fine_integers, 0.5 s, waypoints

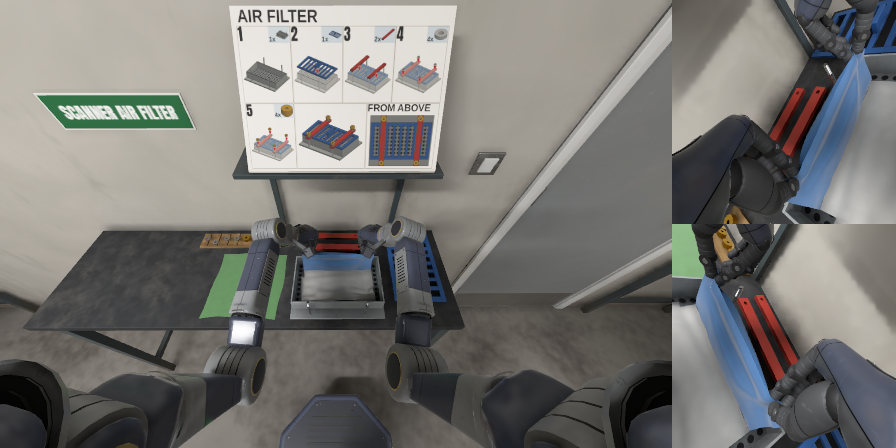R 572 -100 123, 0 0 -100, 82 58 0, 0, tips 16 34 123, 21 48 125, 4 45 124, -13 47 122, -28 49 109. L 572 88 122, 0 0 -100, -82 57 0, 0, tips 16 -34 124, 21 -48 125, 4 -45 124, -13 -47 121, -28 -49 110. Base. Head 0 49. Camera 113 0 789, 66 0 -75, 0 -100 0
57204,-10021,12250,-14455,-27876,-14,0,1648,3382,12320,2090,4804,12477,437,4458,12417,-1255,4710,12183,-2783,4904,10938,57208,8849,12238,14494,-27852,2,0,1589,-3450,12355,2148,-4751,12465,406,-4479,12410,-1275,-4698,12114,-2801,-4919,10961,0,0,0,10,8496

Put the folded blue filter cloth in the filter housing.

51263,-10069,6972,-14454,-27863,11,0,1644,4474,11958,1979,3952,12130,459,4219,12294,-1255,4765,12186,-2774,4901,10939,51238,9092,6989,14492,-27825,26,48,1620,-4624,11890,1985,-3912,12084,439,-4239,12278,-1275,-4692,12115,-2783,-4961,10959,1,-11,-1,4,8494
